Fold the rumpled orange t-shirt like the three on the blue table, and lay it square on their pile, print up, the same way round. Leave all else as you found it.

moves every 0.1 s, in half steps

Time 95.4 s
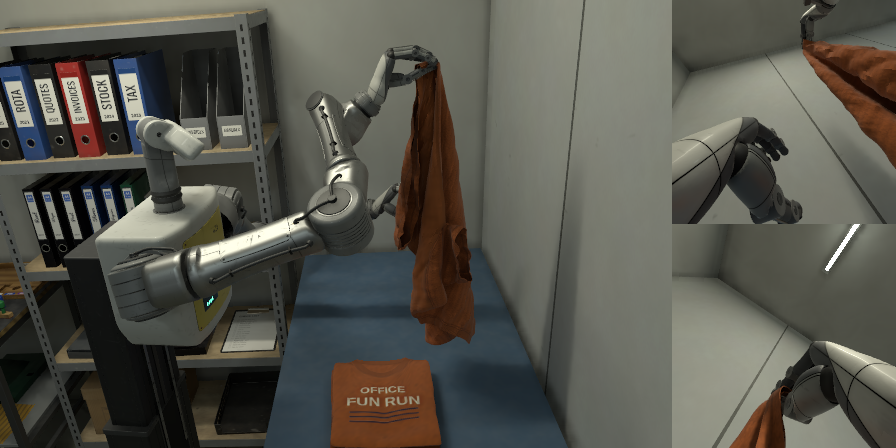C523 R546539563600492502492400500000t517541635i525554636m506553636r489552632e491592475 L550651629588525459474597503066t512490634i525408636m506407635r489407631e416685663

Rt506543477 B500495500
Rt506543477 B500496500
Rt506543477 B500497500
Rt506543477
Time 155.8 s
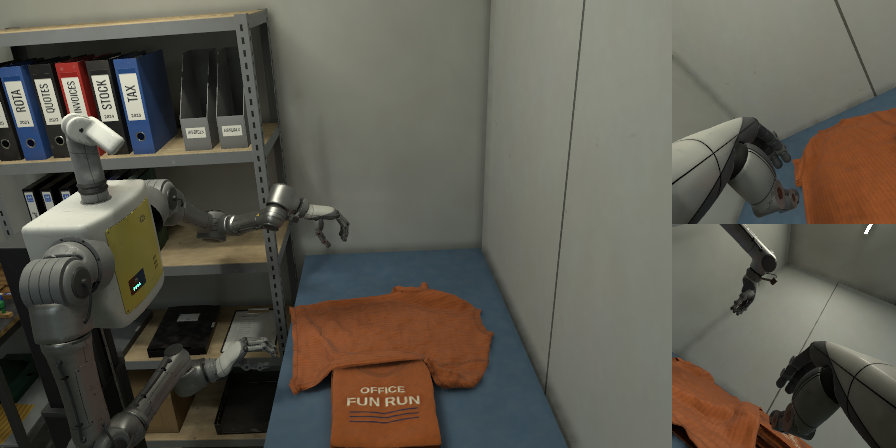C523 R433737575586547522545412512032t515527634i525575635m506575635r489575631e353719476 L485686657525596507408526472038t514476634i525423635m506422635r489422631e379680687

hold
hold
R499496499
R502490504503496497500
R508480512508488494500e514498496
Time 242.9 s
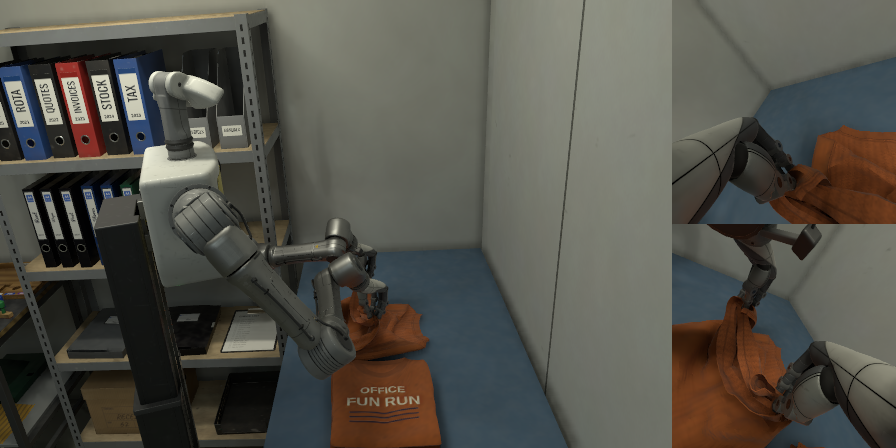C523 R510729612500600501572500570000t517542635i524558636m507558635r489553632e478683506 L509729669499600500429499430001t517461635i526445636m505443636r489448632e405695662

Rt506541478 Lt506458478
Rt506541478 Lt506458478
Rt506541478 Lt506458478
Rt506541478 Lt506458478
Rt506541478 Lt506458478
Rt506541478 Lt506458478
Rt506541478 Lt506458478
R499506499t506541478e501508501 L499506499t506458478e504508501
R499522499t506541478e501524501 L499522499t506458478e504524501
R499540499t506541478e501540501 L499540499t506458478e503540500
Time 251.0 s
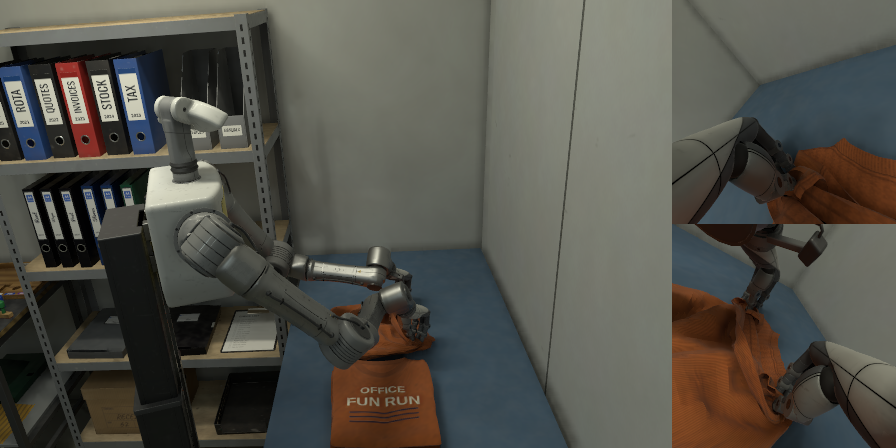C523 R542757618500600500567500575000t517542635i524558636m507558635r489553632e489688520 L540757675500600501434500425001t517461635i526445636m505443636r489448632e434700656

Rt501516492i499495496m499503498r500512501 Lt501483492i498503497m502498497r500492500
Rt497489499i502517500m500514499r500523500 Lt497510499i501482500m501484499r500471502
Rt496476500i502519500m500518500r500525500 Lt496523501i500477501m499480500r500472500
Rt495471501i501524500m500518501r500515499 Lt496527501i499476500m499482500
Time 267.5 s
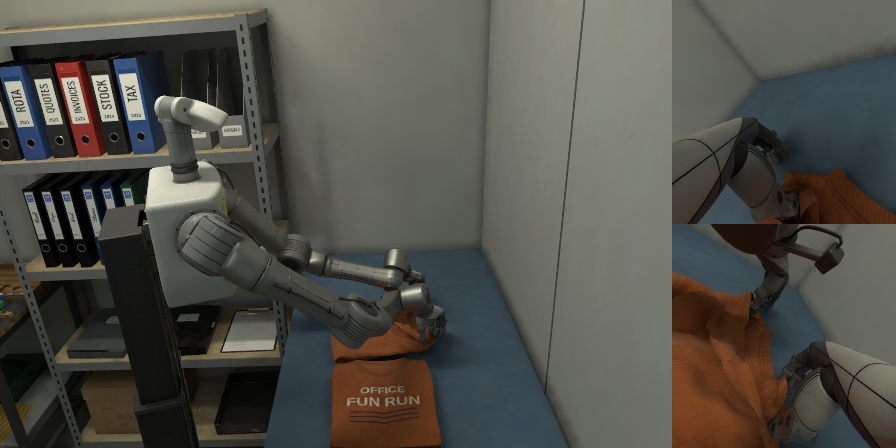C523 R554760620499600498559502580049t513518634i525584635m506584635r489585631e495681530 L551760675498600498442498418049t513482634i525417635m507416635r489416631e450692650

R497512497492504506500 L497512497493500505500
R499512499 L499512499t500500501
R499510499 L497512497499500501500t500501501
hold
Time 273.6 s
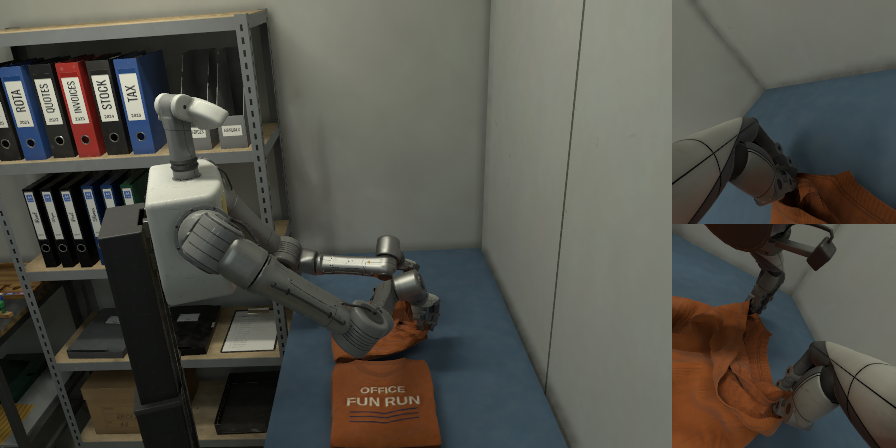C523 R550746617500600500561500579000t517539634i526555636m505551636r489552632e497678518 L547746672500600500439500421000t516462634i526448635m508446637r489449631e442696654

R496448499t505539480e504452504 L499450499t506459479e507452498
R497442497t505539480e503450503 L497444497t506459479e508450500
R500446497t505539480e503452506 L497446500t506459479e507450501
R499458499t505538480e500454508 L499456499t506459479e507452498
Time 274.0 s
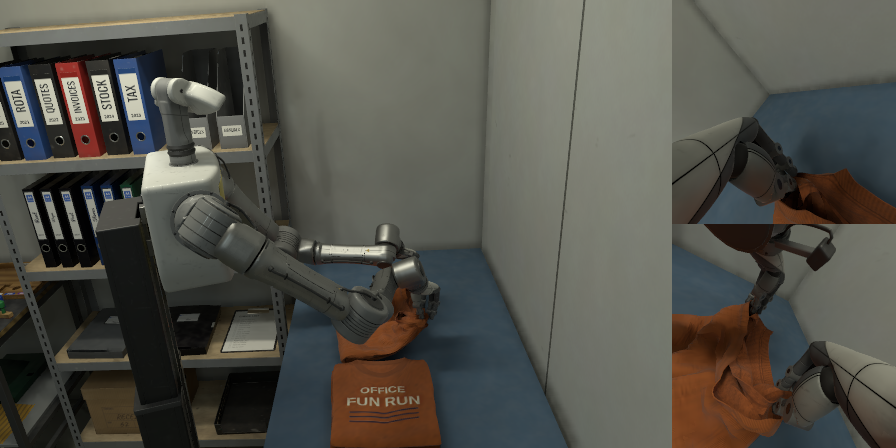C523 R550735617500600500561500579000t517539634i526555636m505551636r489552632e498669517 L547735672500600500439500421000t516462634i526448635m508446637r489449631e442687654

R497474500t505538480e498464511 L499474499t506459479e507458495
Rt505538480 Lt506459479
Rt505538480 Lt506459479
Rt505538480 Lt506459479
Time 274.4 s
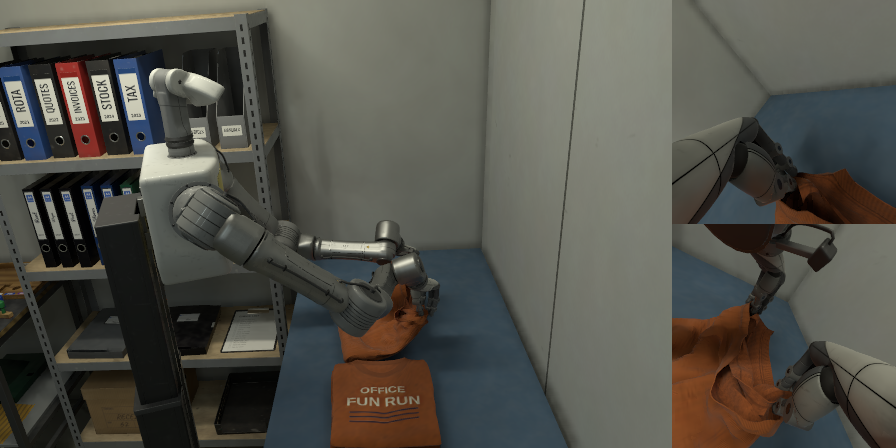C523 R550733617500600500561500579000t517539634i526555636m505551636r489552632e497665518 L547733672500600500439500421000t516462634i526448635m508446637r489449631e442682653

Rt505538480 Lt506459479
Rt505538480 Lt506459479
Rt505538480 L497496500t506459479
Rt505538480 Lt506459479
R497486497t505538480 L494486500t506459479
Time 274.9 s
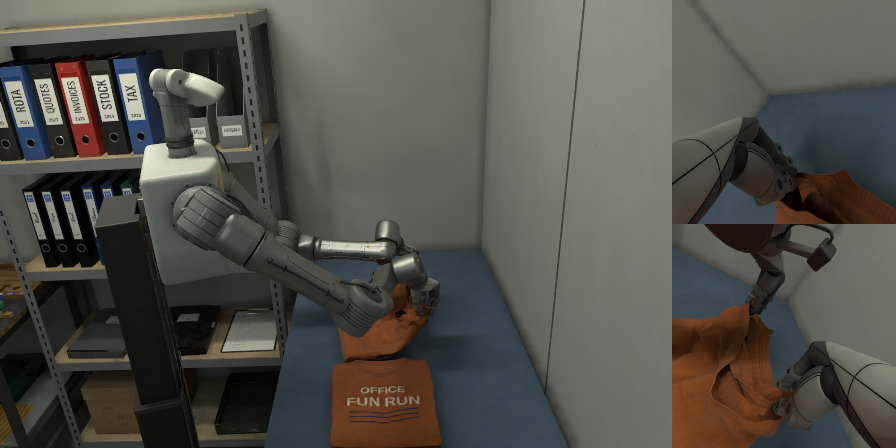C523 R550733617500600500561500579000t517539634i526555636m505551636r489552632e497665518 L547733672500600500439500421000t516462634i526448635m508446637r489449631e441682653

R497470497t505538480 L490470499501502499500t506459479
R494446497501498499500t505538480 L486446498501504499500t506459479
R490428499t505538480 L483428498501506499500t506459479
R489418498t505538480 L484418499503506500500t506459479
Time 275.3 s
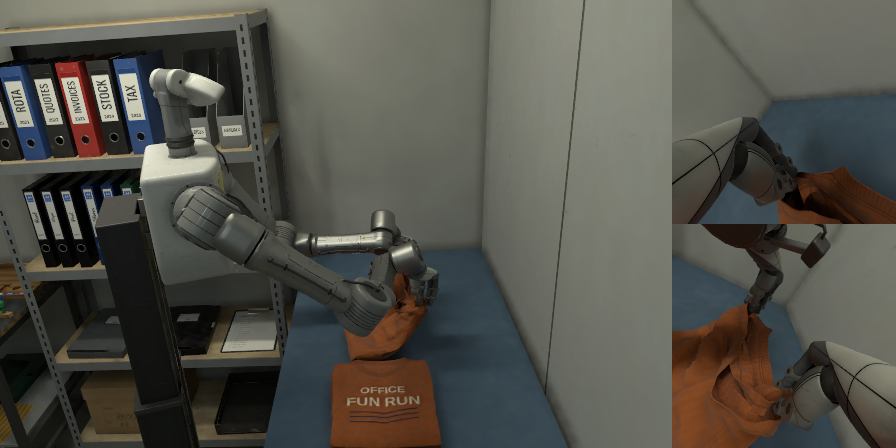C523 R549722617501600501560499580000t517539634i526555636m505551636r489552632e499662515 L544722672501600501437502423000t516462634i526448635m508446636r489449631e439683656

R489418498501498501500t505538480 L487418499503506500500t506459479
R487420496503496500500t505538480 L491418498501506499500t506459479e509488519
R486420498t505538480 L494420495501506499500t506459479e514486521
R486420495t505538480 L494420495503506500500t506459479
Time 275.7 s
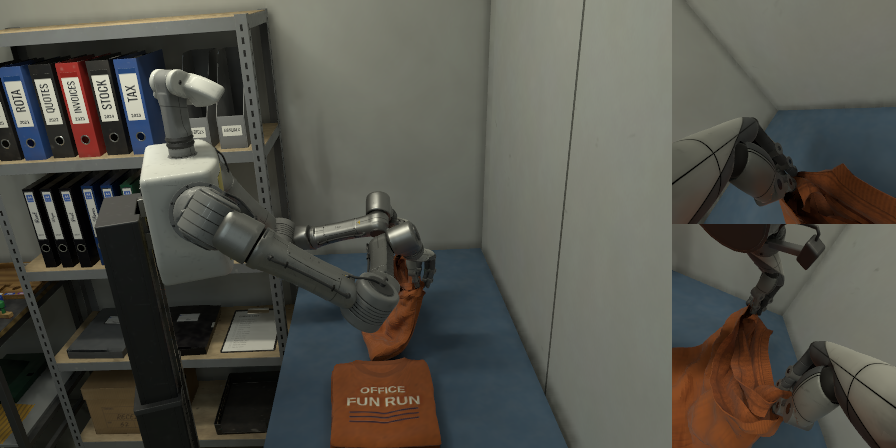C523 R547708616502600502559497581000t517539634i526555636m505551636r489552632e503657510 L543708672503600502434503425000t516462634i526448635m508446636r489449631e439682659

R483420495500498500500t505538480e522462488 L497418494503506500500t506459479
R483420492501498499500t505538480e522462485 L500418492501508499500t506459479
R480418490503496497500t505538480 L502418489501512499500t506459479
R478420486t505538480 L508420485501514499500t506459479
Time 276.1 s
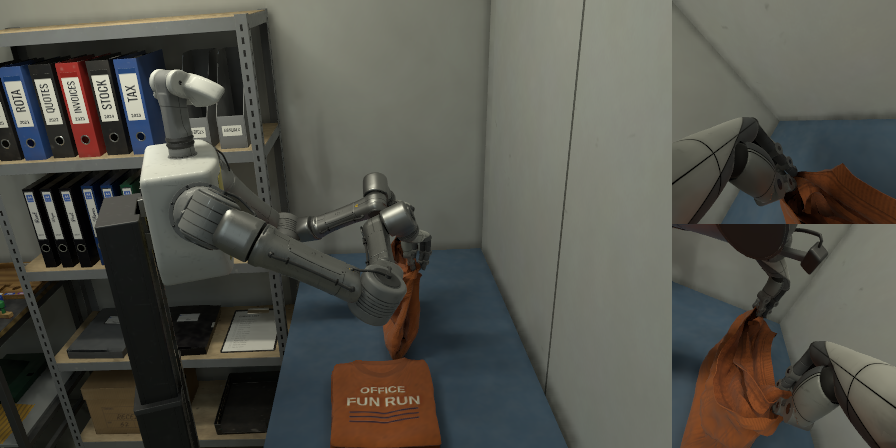C523 R544692615503600504558495581000t517539634i526555636m505551636r489552632e507650506 L543692670504600503430505429000t517462634i526448635m508446636r489449631e443678662

R476422481504498498500t505538480 L516422479504514498500t506459479
R470432476504498498500t505538480 L525430472503514497500t505460479
R469442469504496498500t505538480 L528440463503516497500t505460479
R470456470t505538480 L528454460503516497500t505460479
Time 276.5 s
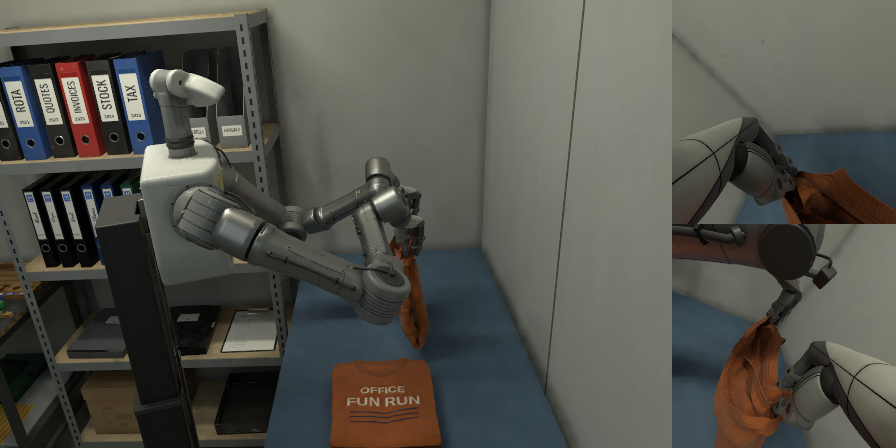C523 R538676610505600507556492583000t517540633i526555636m505551636r489552632e509646500 L549676664506600505422508438000t517461634i526448635m508447636r489449631e450673662

R475470474t505538480 L525468463503512497500t505460479
R482484484500498500500t505538480 L516484477501508499500t505460479
Rt505538480 L507494490t505460479
Rt505538480 Lt505460479
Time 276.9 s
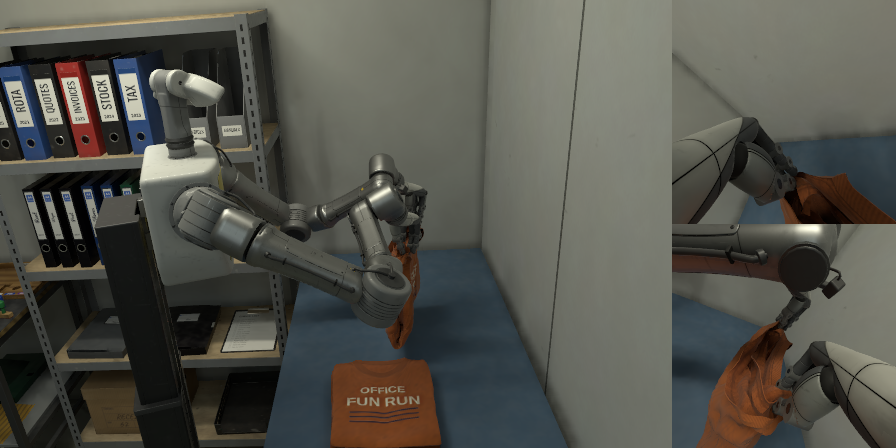C523 R535674607505600507555491583000t517540633i526555636m505551636r489552632e509645496 L552674660507600506419509442000t517461634i526448635m508447636r489449631e453670660

Rt505538480 Lt505460479
Rt505538480 Lt505460479
Rt505538480 Lt505460479
Rt505538480 L496496499t505460479
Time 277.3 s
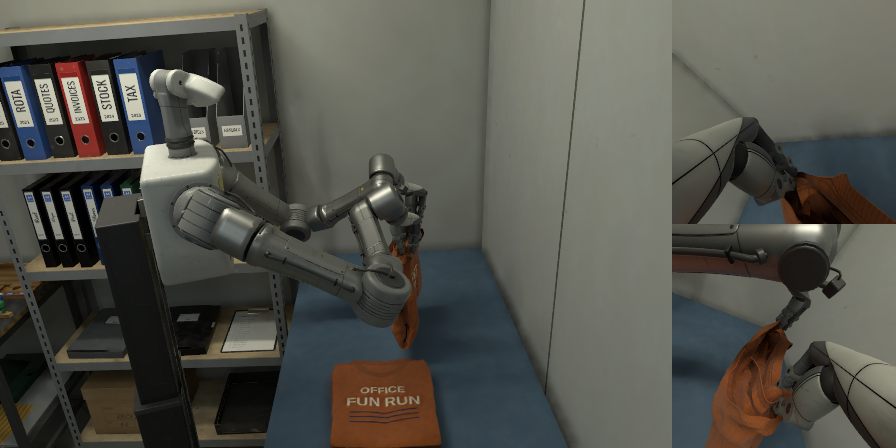C523 R535674608505600507555491583000t517540633i526555636m505551636r489552632e509644496 L552674660507600505419509442000t517461634i526448635m508447636r489449631e453671660

Rt505538480 Lt505460479
Rt505538480 Lt505460479
Rt505538480 Lt505460479
Rt505538480 Lt505460479
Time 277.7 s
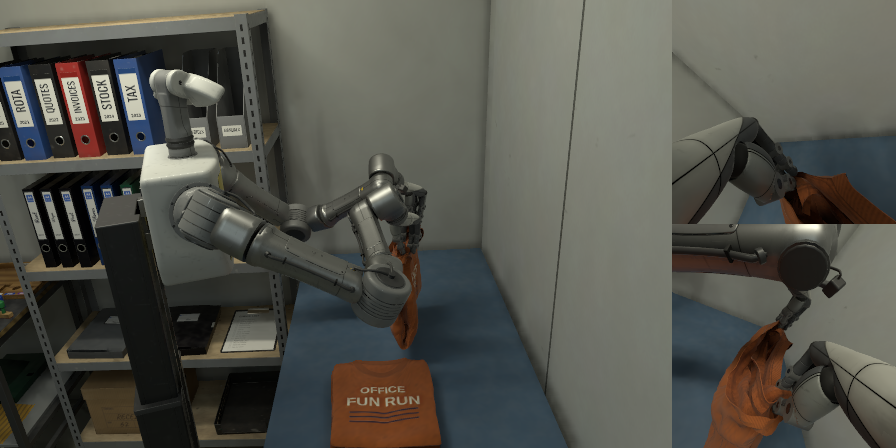C523 R535674608505600507555491583000t517540633i526555636m505551636r489552632e509644496 L552674660507600506419509442000t517461634i526448635m508447636r489449631e453671660

Rt505538480 Lt505460479
Rt505538480 Lt505460479
Rt505538480 Lt505460479
Rt505538480 Lt505460479
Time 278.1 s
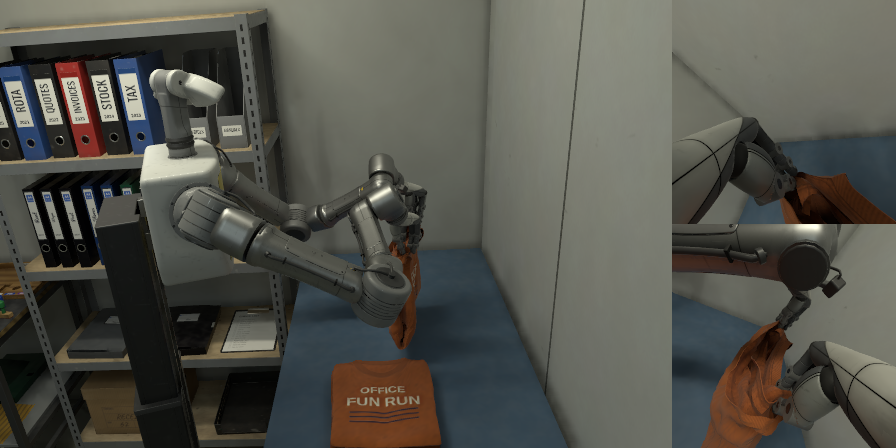C523 R535674608505600507555491583000t517540633i526555636m505551636r489552632e509644497 L552674660507600506419509442000t517461634i526448635m508447636r489449631e453671660

Rt505538480 Lt505460479
Rt505538480 Lt505460479
Rt505538480 Lt505460479
Rt505538480 Lt505460479
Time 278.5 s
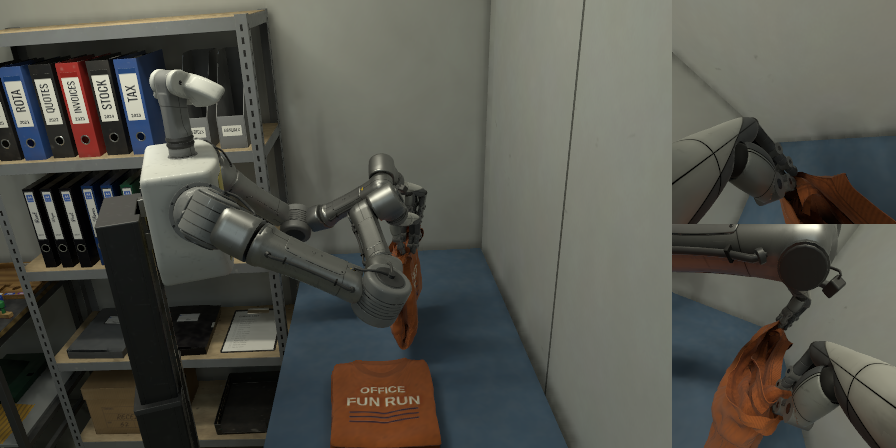C523 R535674608505600507555491583000t517540633i526555636m505551636r489552632e509644497 L552674660507600506419509442000t517461634i526448635m508447636r489449631e453671660

Rt505538480 Lt505460479 B499500498
Rt505538480 Lt505460479 B497502490
Rt505538480 Lt505460479 B493505477
R494496497t505538480 Lt505460479 B490508463
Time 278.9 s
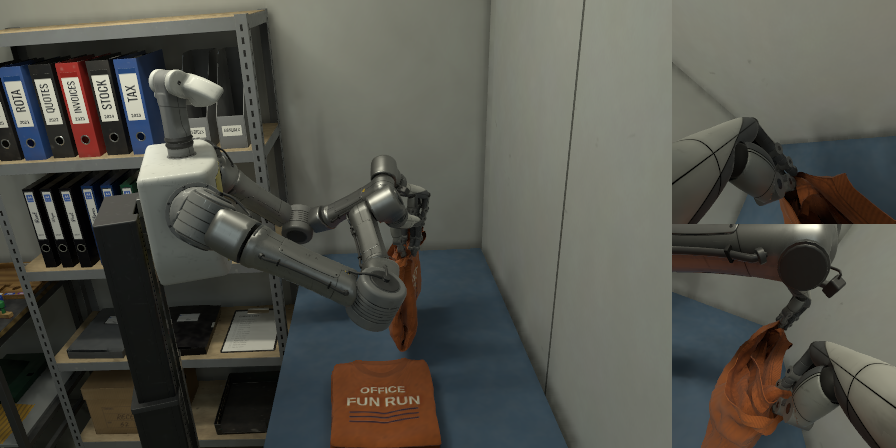C523 R536674604505600507557492581000t517540633i526555636m505551636r489552632e505644493 L553674656507600505417509445000t517461634i526448635m508447636r489449631e454671659

Rt505538480 Lt505460479 B486511451
Rt505538480 Lt505460479 B483513441
Rt505538480 Lt505460479 B481515432
Rt505538480 Lt505460479 B480516426
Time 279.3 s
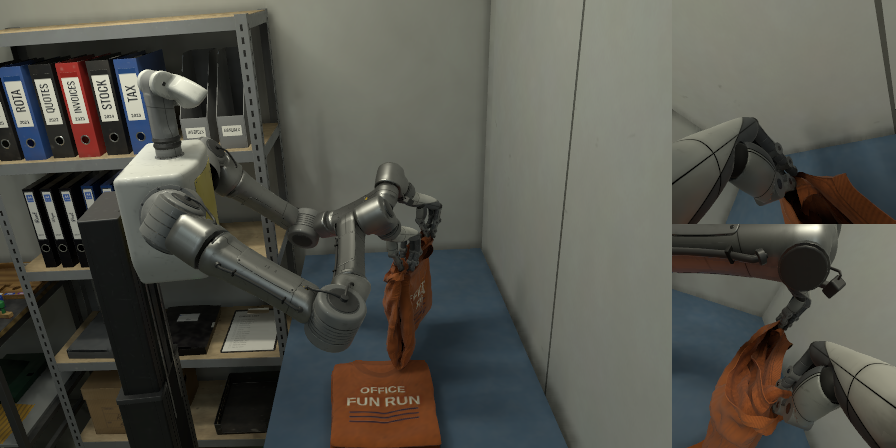C523 R532674583506600506570491571000t517540633i526555636m505551636r489552632e485644479 L558674631508600504409509459000t517461634i526448635m508447636r489449631e461671650

Rt505538480 Lt505460479 B478518422
Rt505538480 Lt505460479 B477518420
Rt505538480 Lt505460479 B478518420
Rt505537480 Lt505460479 B479517422
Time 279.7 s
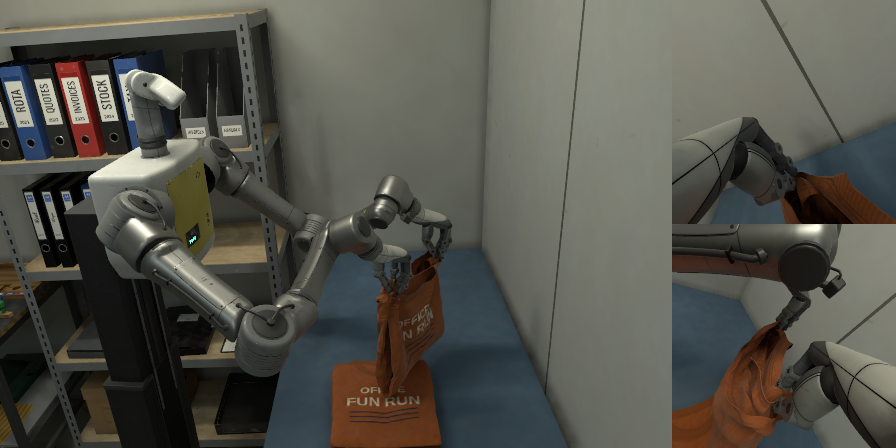C523 R522674555507600505584491554000t517540633i526555636m505551636r489552632e452644464 L558674596509600502402509480000t517461634i526448635m508447636r489449631e468671636

Rt505537480 Lt505460479 B480516427
Rt505537480 Lt505460479 B482514435
Rt505537481 Lt505460479 B484512444
Rt505537481 Lt505460479 B487510455
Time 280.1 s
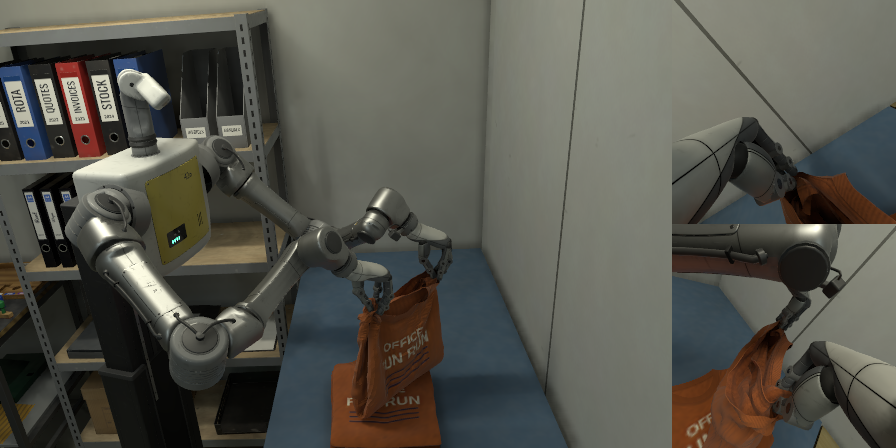C523 R507674532508600503593491535000t517541633i526555636m505552636r489552632e423644458 L551674565509600500400509501000t517461634i526448635m508447636r489449631e471670624

Rt505537481 Lt505460479 B491507467
Rt505537481 Lt505460479 B495504481
Rt505537481 Lt505460479
Rt505537481 Lt505460479
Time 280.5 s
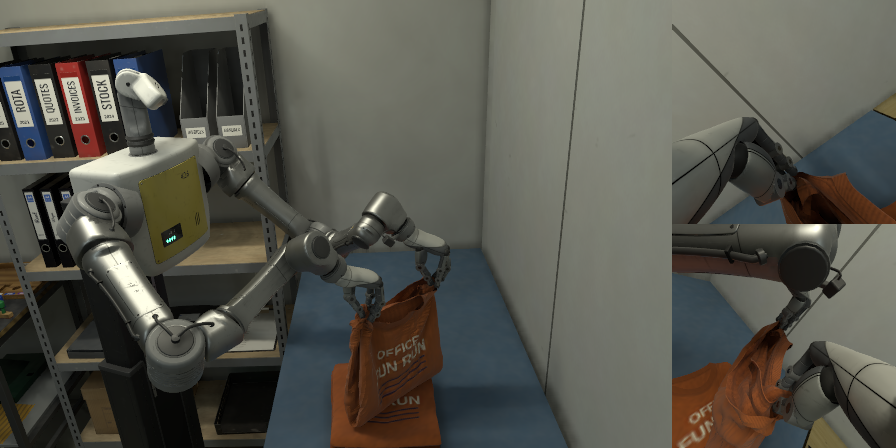C523 R503674527508600503595491531000t517541633i526555636m505552636r489552632e413644457 L549674558509600500401509505000t517461634i526448635m508447636r489449631e472670619

Rt505537481 Lt505460479
Rt505537481 Lt505460479
Rt505537481 L494496503t505460479
Rt505537481 Lt505460479
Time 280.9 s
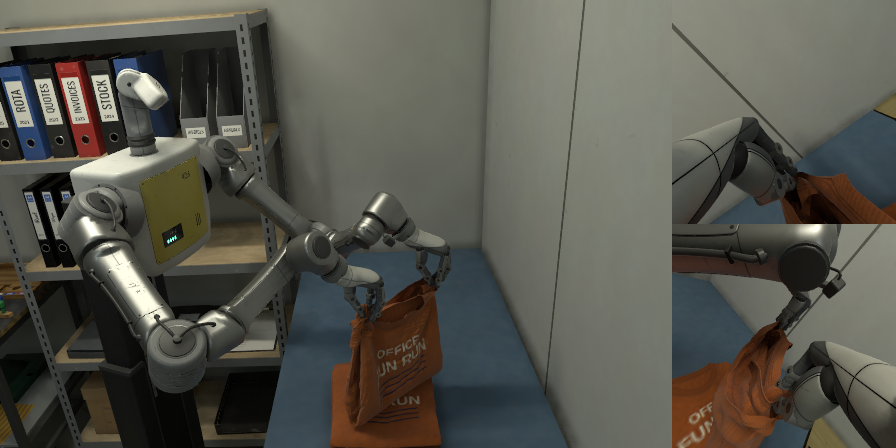C523 R504674527508600503595491531000t517541633i526555636m505552636r489552632e414644457 L549674558509600500401509505000t517461634i526448635m508447636r489449631e472671619

Rt505537481i492475487 Lt505460479
Rt505537481 Lt505460479
Rt505537480 Lt505460479
Rt505537481 Lt505460479
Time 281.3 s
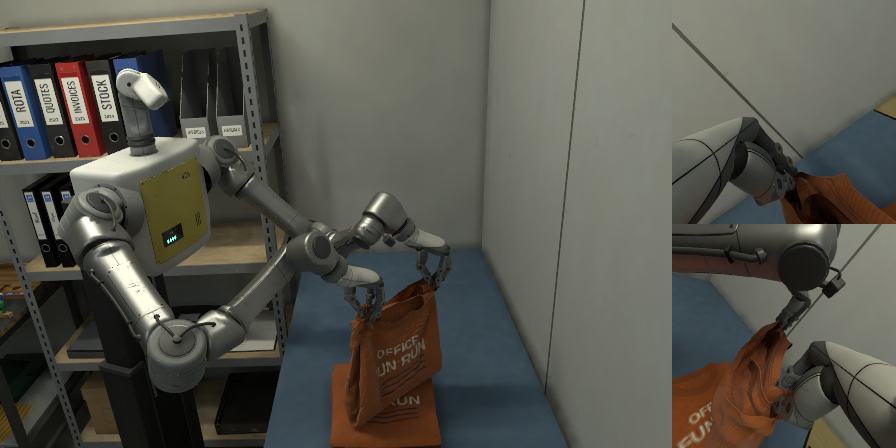C523 R504674527508600502595491531000t517541633i527555636m505552636r489552632e414644457 L549674558509600500401509505000t517461634i526448635m508447636r489449631e472671619

Rt505537481 Lt505460479
Rt505537481 Lt505460479
Rt505537481 Lt505460479
Rt505537481 Lt505460479
Rt505537481 Lt505460479
Rt505537481 Lt505460479
Rt505537481 Lt505460479
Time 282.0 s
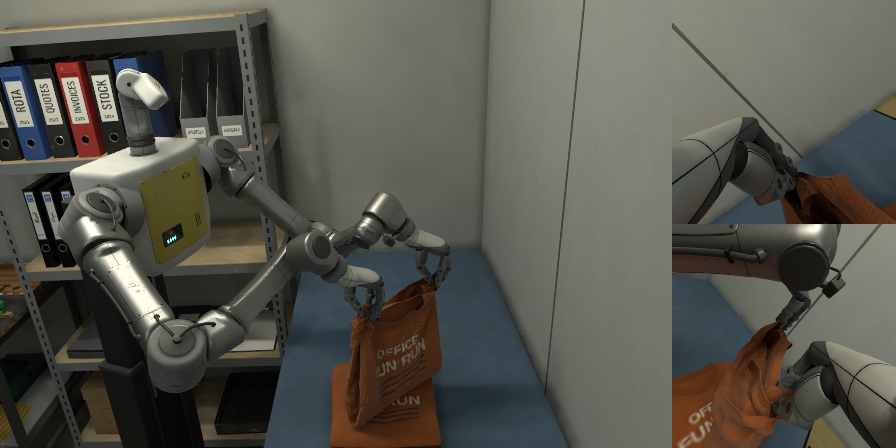C523 R503674527508600502595491531000t517541633i527555636m505552636r489552632e414644457 L549674558509600500401509505000t517461634i526448635m508447636r489449631e472671619

Rt505537481 Lt505460479
Rt505537481 Lt505460479
Rt505537481 Lt505460479
Rt505537481 Lt505460479
Rt505537481 Lt505460479
Rt505537481 Lt505460479
Rt505537481 Lt505460479
R496498496t505537481 L497498494t505460479
R489498485499504501500t505537481 L494498471500504500500t505460479
R483498468500510503500t505537481 L490498442501510501500t505460479
R476498452500516506500t505537481 L486496412501516501500t505460479
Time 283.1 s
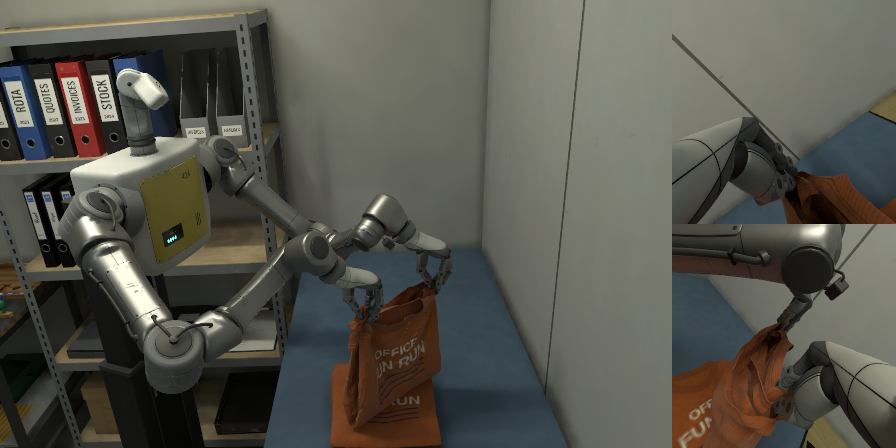C523 R502674524507600502596492528000t517541633i527555636m505552636r489552632e412644455 L549674553509600500401509508000t517461634i526448635m508447636r489449631e472669616

R472498442500518506500t505537481 L483496393500520503500t505460479e523460451
R470496443500518506500t505537481 L485496389500522503500t505460479e529452456
R473498449500518506500t505537481 L488496400500520503500t505460479e532448462
R477496457499520507500t505537481 L487496410500520503500t505460479e526450462
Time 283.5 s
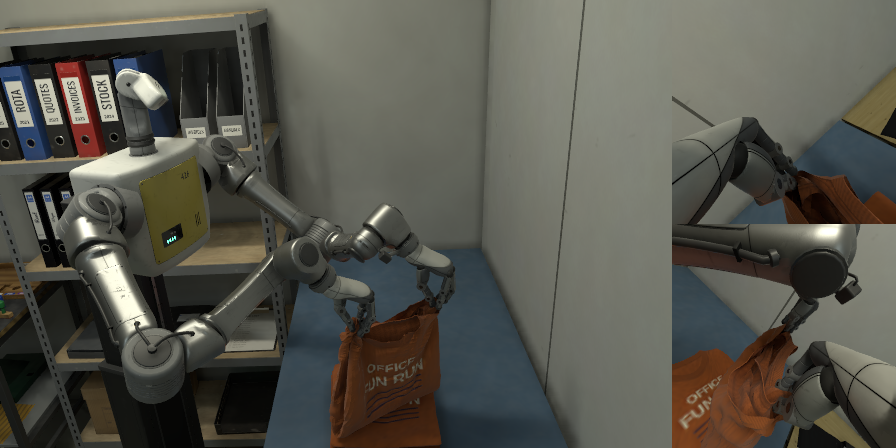C523 R497674513504600502599496515000t517541633i527555636m505552636r489552632e405644450 L546674531506600500403506522000t517461634i526448635m508447636r489449631e477661606

R478498461499520507500t505537481 L487496419500522503500t505460479e527448468
R479498467500520508500t505537481 L488498424499522504500t505460479e522450466
R479498470500518508500t505537481 L489498431499520504500t505460479e514458464
R482496473499518507500t505537481 L490496437499520504500t505460479
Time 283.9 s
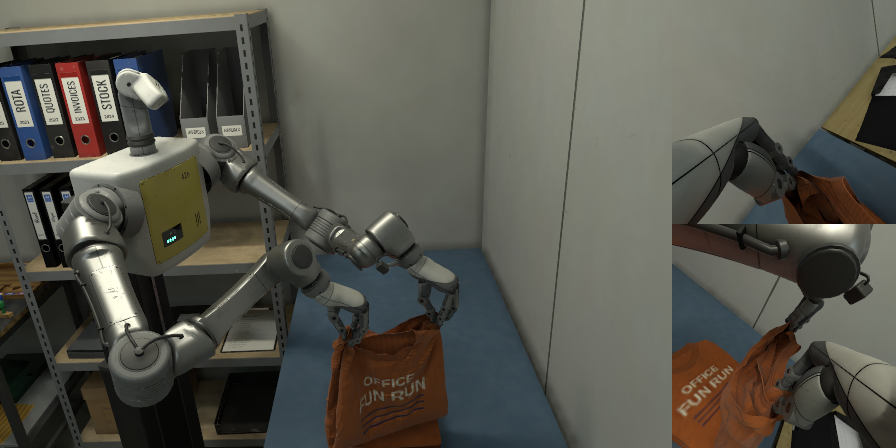C523 R493674506499600502600501503000t517541633i527555636m505552636r489552632e401643447 L544674516504600501406503535000t517461634i526448635m508447636r489449631e481652600

R482498478499520507500t505537481 L490498442500522503500t505460479
R484498482499520507500t505537481 L490498451500522503500t505460479
R485498487499518507500t505537481 L492496458500522503500t505460479
R488498489499518507500t505537481 L495496466500520503500t505460479
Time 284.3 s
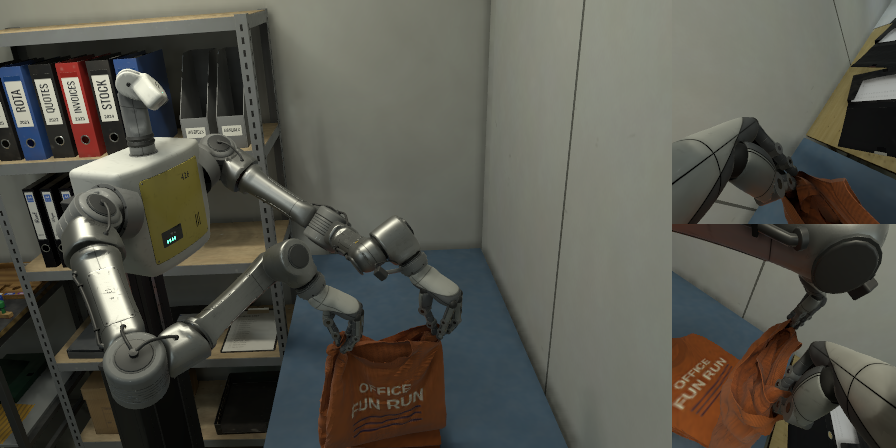C523 R489674500494600502599506488000t517541633i527555636m505552636r489552632e400642446 L542674503501600502413500550000t517461634i526448635m508447636r489449631e481647592

R488498492499520507500t505537481 L494496471500520503500t505460479
R491498495500520506500t505537481 L495500476499520504500t505460479
R491498498500518506500t505537481 L496498483499520504500t505460479
R493498499499518507500t505537481 L497498489500520503500t505460479
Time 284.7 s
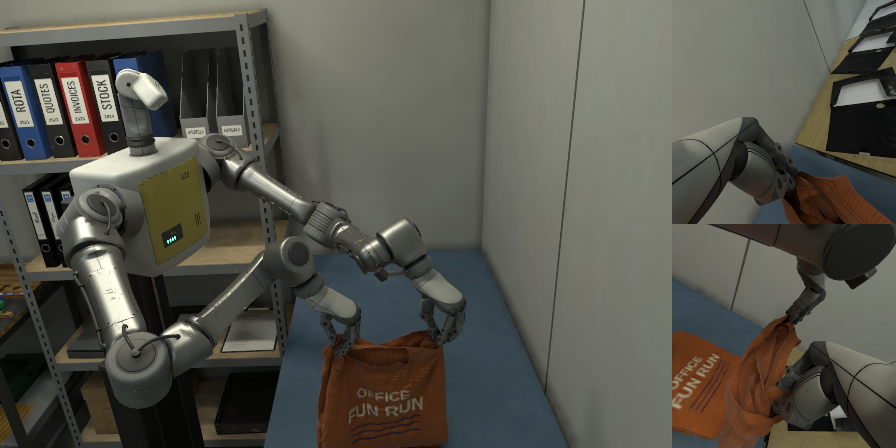C523 R487674498490599504596510475000t517541633i527555636m505552636r489552632e401643447 L541674497499600502422498562000t517461634i526448635m508447636r489449631e481643589

R493500502499518507500t505537481 L498498496499520501500t505460479
R496504507499514504500t505537481 L497502503499514501500t505460479
R496510513t505537481 L499508513499508501500t505460479
R498518523499502501500t505537481 L498518523t505460479
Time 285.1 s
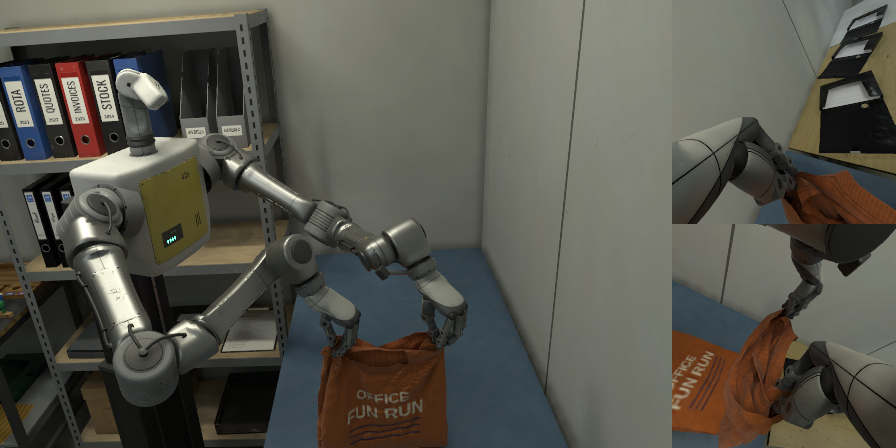C523 R486675499488599505593513465000t517541633i527555636m505552636r489552632e403644449 L541675496498600502429497570000t517461634i526448635m508447636r489449631e481642589

R500528530t505537481 L500528533t505460479
R502532537t505537481 L500534538t505460479
R502532540t505537481 L501532541t505460479
R501528541t505537481 L499528543t505460479
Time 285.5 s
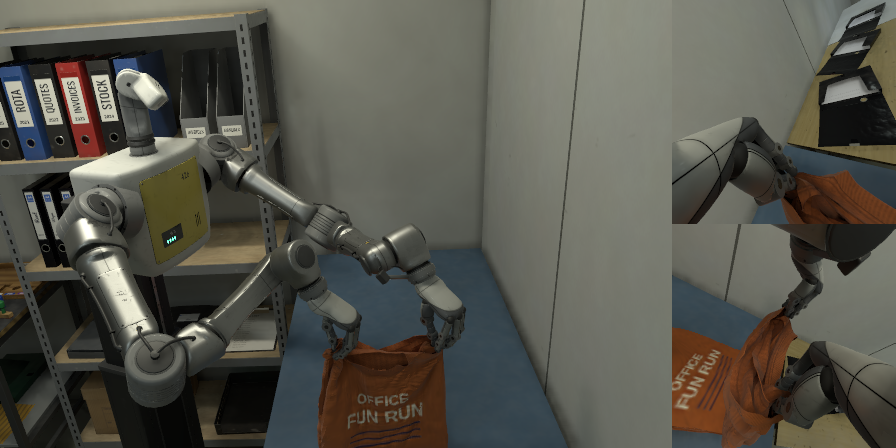C523 R487682505487599504593514465000t517541634i527555636m505552636r489552632e405648453 L542682503498600502429497570000t517461634i526448635m508447636r489449631e481648596

R499524543t505537481e515516522 L499524543t505460479
R497522545t505537481e517516523 L498520544t505460479
R498520550500500497500t505537481e518518527 L500520548t505460479
R500520551t505537481e519520530 L498522550499500499500t505460479e493530534
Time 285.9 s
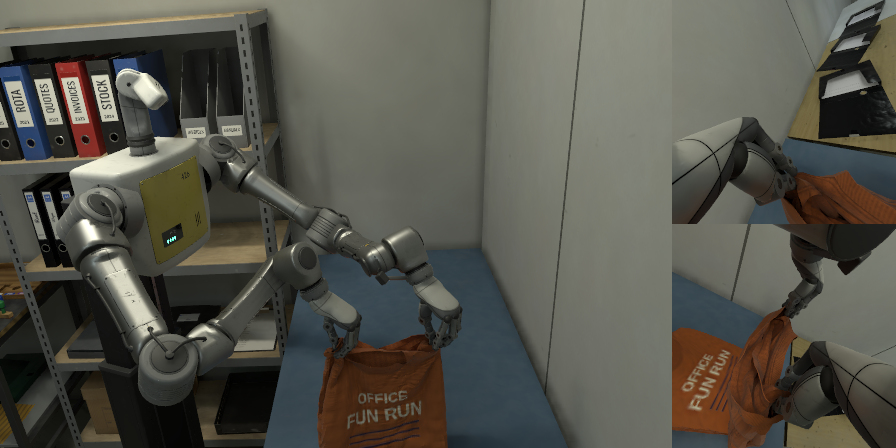C523 R487687514488599504593513465000t517541634i527555636m505552636r489552632e408652458 L542687512498600502429497570000t517461634i526448635m508447636r489449631e481654604

R500520551t505537481e520520532 L501522552t505460479
R498524550t505537481e517520532 L498524550t505460479
R498524547t505537481e516520530 L500522548t505460479
R498526547500500497500t505537481e514520532 L498526547t505460479
